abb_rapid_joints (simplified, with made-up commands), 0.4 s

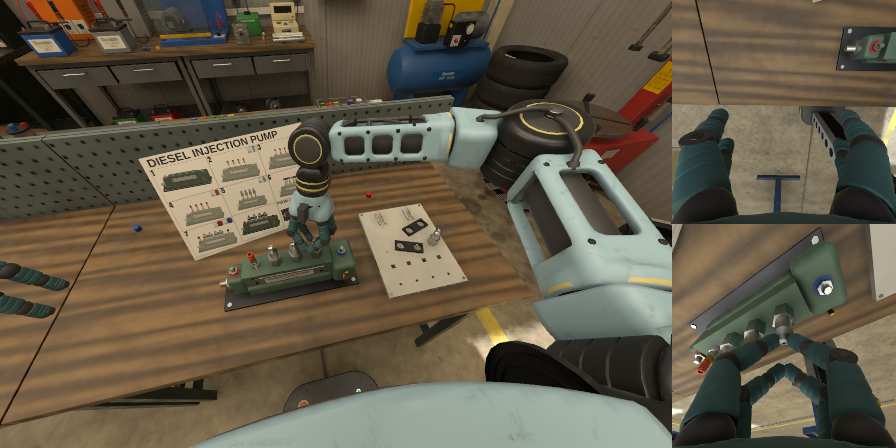R joints 99 25 -100 97 111 -81 -171, 410 -23 178, -22 12 -97, -51 -86 0, 5, tips 18 -11 131, 19 11 130, -19 6 128, -19 -5 128. L joints 119 97 -90 124 -76 116 -59, 316 398 306, 0 0 -100, 0 -100 0, 112, tips 19 66 131, 19 -66 131, -19 -66 131, -19 66 131. Torso joints 783. Base. Head -13 52. Camera 127 -14 597, 60 -14 -78, -22 -98 0
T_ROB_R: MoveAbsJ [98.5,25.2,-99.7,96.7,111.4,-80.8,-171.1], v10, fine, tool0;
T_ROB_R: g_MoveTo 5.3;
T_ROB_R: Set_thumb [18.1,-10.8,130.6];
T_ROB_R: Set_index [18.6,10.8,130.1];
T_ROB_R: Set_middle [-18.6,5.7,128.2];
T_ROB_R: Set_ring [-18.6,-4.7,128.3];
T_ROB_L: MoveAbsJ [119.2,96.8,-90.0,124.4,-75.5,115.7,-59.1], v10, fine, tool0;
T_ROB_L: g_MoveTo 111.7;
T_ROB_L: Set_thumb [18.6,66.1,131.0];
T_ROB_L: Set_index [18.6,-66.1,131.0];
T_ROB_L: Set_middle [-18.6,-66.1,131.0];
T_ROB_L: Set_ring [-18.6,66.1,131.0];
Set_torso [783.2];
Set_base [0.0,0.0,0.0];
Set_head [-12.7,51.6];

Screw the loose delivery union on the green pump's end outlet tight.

T_ROB_R: MoveAbsJ [101.7,29.5,-102.5,103.8,107.4,-70.0,-129.6], v80, fine, tool0;
T_ROB_R: g_MoveTo 0.0;
T_ROB_R: Set_thumb [18.2,7.1,121.6];
T_ROB_R: Set_index [18.6,-13.0,116.2];
T_ROB_R: Set_middle [-18.6,-13.0,117.3];
T_ROB_R: Set_ring [-18.6,14.9,116.4];
T_ROB_L: MoveAbsJ [119.3,96.7,-89.9,124.3,-75.5,115.8,-59.1], v10, fine, tool0;
